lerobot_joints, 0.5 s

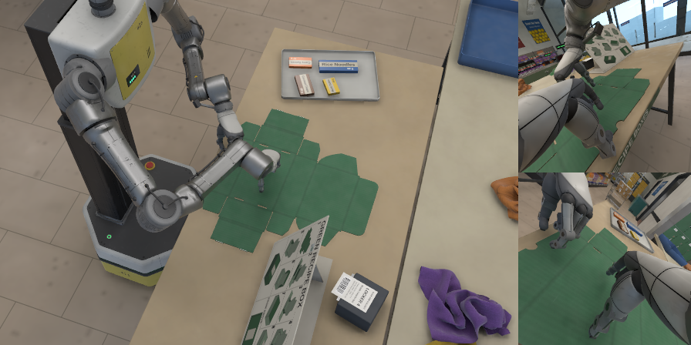R joints 51 38 -71 103 71 -48 -22, 554 -19 35, 3 -2 -100, 0 100 -2, 72, tips 9 -10 133, 17 110 135, 6 47 80, -10 44 71. L joints -1 30 -53 127 7 -48 34, 397 15 31, 3 -38 -92, -82 52 -24, 30, tips 14 -19 122, 16 -83 124, 7 -47 80, -11 -43 72. Torso joints 801. Base. Camera 906 -1062 1713, -19 52 -83, 94 35 1
{"right_j1.pos": 50.5, "right_j2.pos": 38.0, "right_j3.pos": -71.4, "right_j4.pos": 102.8, "right_j5.pos": 70.8, "right_j6.pos": -48.3, "right_j7.pos": -22.3, "right_grip.pos": 70, "right_thumb_x.pos": 8.7, "right_thumb_y.pos": -10.1, "right_thumb_z.pos": 133.0, "right_index_x.pos": 16.8, "right_index_y.pos": 110.2, "right_index_z.pos": 135.0, "right_middle_x.pos": 6.4, "right_middle_y.pos": 46.8, "right_middle_z.pos": 80.5, "right_ring_x.pos": -10.4, "right_ring_y.pos": 43.7, "right_ring_z.pos": 71.4, "left_j1.pos": -1.4, "left_j2.pos": 29.7, "left_j3.pos": -52.5, "left_j4.pos": 126.8, "left_j5.pos": 6.6, "left_j6.pos": -48.2, "left_j7.pos": 34.2, "left_grip.pos": 29, "left_thumb_x.pos": 14.5, "left_thumb_y.pos": -18.7, "left_thumb_z.pos": 121.8, "left_index_x.pos": 16.3, "left_index_y.pos": -82.6, "left_index_z.pos": 123.7, "left_middle_x.pos": 6.7, "left_middle_y.pos": -47.0, "left_middle_z.pos": 80.1, "left_ring_x.pos": -10.6, "left_ring_y.pos": -43.4, "left_ring_z.pos": 71.6, "t1.pos": 801.2, "forward.pos": 0.0, "left.pos": 0.0, "turn_left.pos": 0.0}

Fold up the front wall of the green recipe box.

{"right_j1.pos": 49.1, "right_j2.pos": 36.3, "right_j3.pos": -72.3, "right_j4.pos": 99.9, "right_j5.pos": 69.7, "right_j6.pos": -46.6, "right_j7.pos": -24.0, "right_grip.pos": 70, "right_thumb_x.pos": 8.8, "right_thumb_y.pos": -9.9, "right_thumb_z.pos": 133.1, "right_index_x.pos": 17.2, "right_index_y.pos": 112.4, "right_index_z.pos": 134.8, "right_middle_x.pos": 6.4, "right_middle_y.pos": 46.8, "right_middle_z.pos": 80.4, "right_ring_x.pos": -10.4, "right_ring_y.pos": 43.7, "right_ring_z.pos": 71.3, "left_j1.pos": -2.6, "left_j2.pos": 29.1, "left_j3.pos": -52.8, "left_j4.pos": 123.8, "left_j5.pos": 5.8, "left_j6.pos": -44.9, "left_j7.pos": 33.3, "left_grip.pos": 29, "left_thumb_x.pos": 14.3, "left_thumb_y.pos": -18.7, "left_thumb_z.pos": 122.2, "left_index_x.pos": 16.1, "left_index_y.pos": -82.7, "left_index_z.pos": 123.8, "left_middle_x.pos": 6.3, "left_middle_y.pos": -47.0, "left_middle_z.pos": 80.2, "left_ring_x.pos": -11.4, "left_ring_y.pos": -43.4, "left_ring_z.pos": 71.4, "t1.pos": 801.1, "forward.pos": 0.2, "left.pos": 0.0, "turn_left.pos": 0.0}
